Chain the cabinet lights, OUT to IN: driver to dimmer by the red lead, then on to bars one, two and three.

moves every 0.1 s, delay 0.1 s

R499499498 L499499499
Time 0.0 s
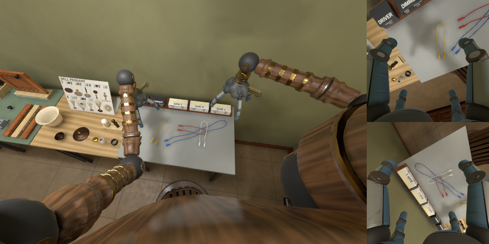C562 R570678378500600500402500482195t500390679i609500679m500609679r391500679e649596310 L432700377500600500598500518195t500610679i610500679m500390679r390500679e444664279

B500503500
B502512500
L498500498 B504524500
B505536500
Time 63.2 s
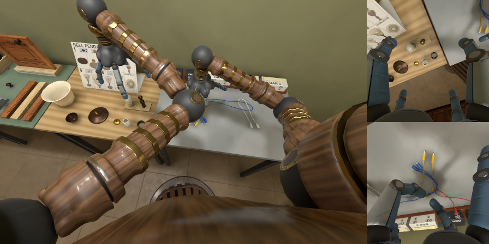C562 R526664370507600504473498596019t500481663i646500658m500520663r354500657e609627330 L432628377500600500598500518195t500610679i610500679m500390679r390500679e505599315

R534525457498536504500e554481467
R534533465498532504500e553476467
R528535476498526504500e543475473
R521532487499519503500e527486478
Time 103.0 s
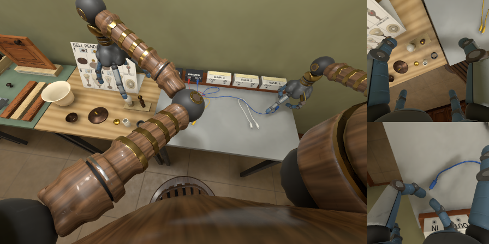C562 R656686382500600500453500588019t500481663i646500657m500519663r355500658e664577285 L431628378500600500598500518195t500610679i610500679m500390679r390500679e504599316

R485510490501487498500
R484514490501481498500e499504500
R487517492501483499500e499506500
R491518494501489499500e498510502
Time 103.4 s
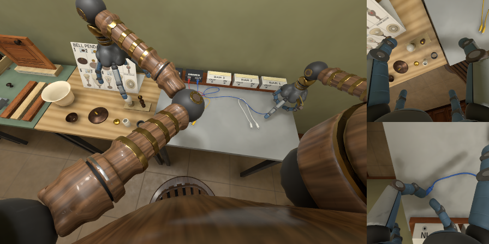C562 R651691379502600502437500578019t500481663i646500657m500519663r355500658e664578283 L431628378500600500598500518195t500610679i610500679m500390679r390500679e504599316

R495517496501495500500e497513504
R497513498501498500500
R498509498
R499504498t500503500m500497500
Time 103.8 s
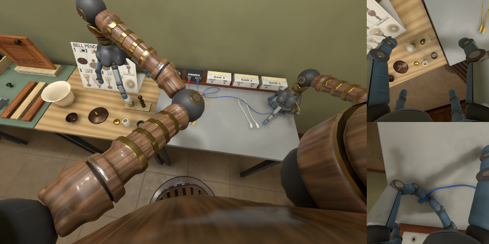C562 R648698378503600503429500571019t500481663i646500657m500519663r355500658e664582283 L431628378500600500598500518195t500610679i610500679m500390679r390500679e504599316

Rt500505500m500495500
Rt500505500m500495500
Rt500505500m500495500
Rt500505500m500495500
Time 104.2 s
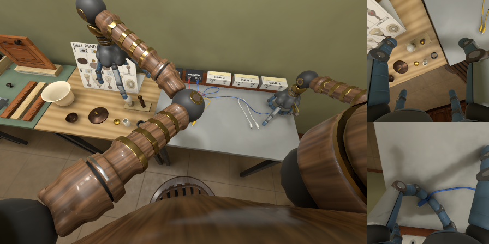C562 R648700378503600503429500571010t500485663i646500657m500515663r355500658e664583283 L431628378500600500598500518195t500610679i610500679m500390679r390500679e504599316

Rt500505500m500495500
Rt500505500m500495500
Rt500502499i499500501m500497498
R499500499t500504496i494500505m500493495r503500502
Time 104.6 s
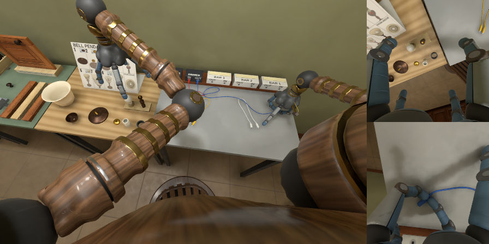C562 R649700378503600503429500571002t500490664i646500657m500511664r355500658e664583283 L431628378500600500598500518195t500610679i610500679m500390679r390500679e504599316

Rt500506495i493500506m500490493r507500506
Ri492500506r510500508
Ri492500506r508500506
Ri492500506r506500504
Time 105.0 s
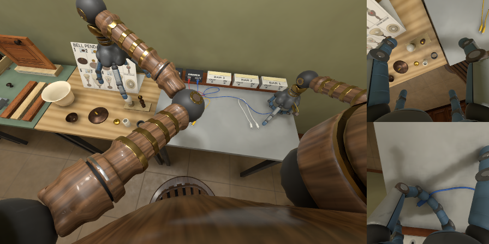C562 R648700378502600503429500571001t500490663i644500659m500510663r363500665e664583283 L431628378500600500598500518195t500610679i610500679m500390679r390500679e504599316

Ri492500506r503500502
hold
R500501499
Ri492500506
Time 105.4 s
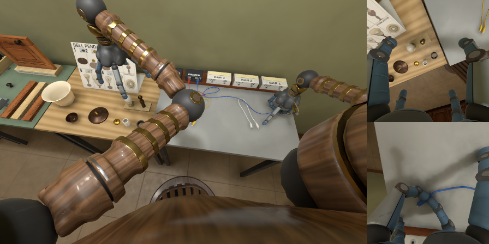C562 R649699378502600503429500571001t500490663i641500661m500510663r370500671e664583283 L431628378500600500598500518195t500610679i610500679m500390679r390500679e504599316

R499499499
R499496499
R500491499i492500506r500499500
R500486499i492500506r499500499
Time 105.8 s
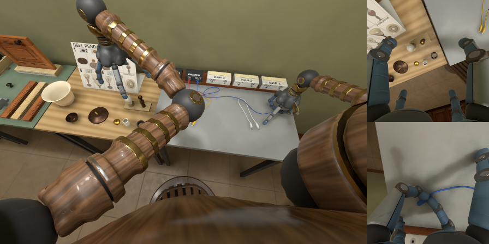C562 R648698378502600503429500571001t500490663i637500664m500510663r372500672e664582283 L431628378500600500598500518195t500610679i610500679m500390679r390500679e504599316

R499479499i492500505
R498473498i492500505
R499469499i492500505e502483501
R500469499i492500505e502482501
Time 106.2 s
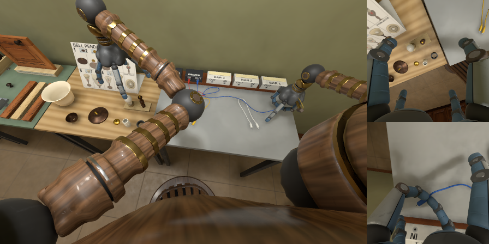C562 R648689378503600503429500571001t500490663i627500671m500510663r376500674e665578281 L431628378500600500598500518195t500610679i610500679m500390679r390500679e504599316

R499474499i491500504e501487502
R499480499e501490500
R499488499i495500502
R500494499
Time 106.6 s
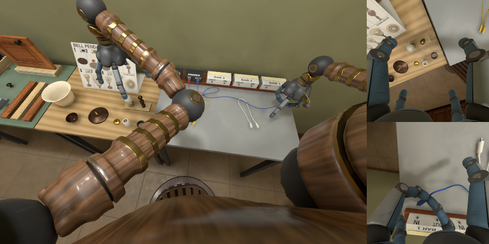C562 R648680378503600503429500571001t500490663i618500676m500510663r376500674e666571280 L431628378500600500598500518195t500610679i610500679m500390679r390500679e504599316

hold
hold
hold
R499493499500497499500i499500501m500492494
R500489501501493499500t500505497m500493495
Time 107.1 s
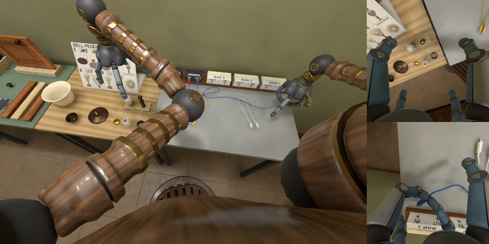C562 R649679378503600503429500571001t500490663i616500676m500510663r376500674e666570280 L431628378500600500598500518195t500610679i610500679m500390679r390500679e504599316

R505491511504485497500t500504497
R511497521506477496500i501500499m500494496r494500496
R513503530508471496500t500504497i503500498r493500495e497508510
R513508534509469496500i505500497r492500495e496511512
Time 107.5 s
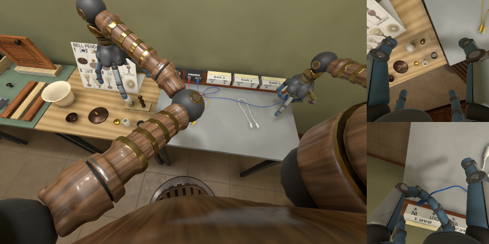C562 R651676383505599509416500554001t500490663i616500677m500510663r376500674e666569281 L431628378500600500598500518195t500610679i610500679m500390679r390500679e504599316

R510510532508473496500i505500497r492500495e495515514
R507511527507481498500i505500498e495515513
R504513518504490499500i504500498m500495496r495500497e495515512
R502514509i503500499
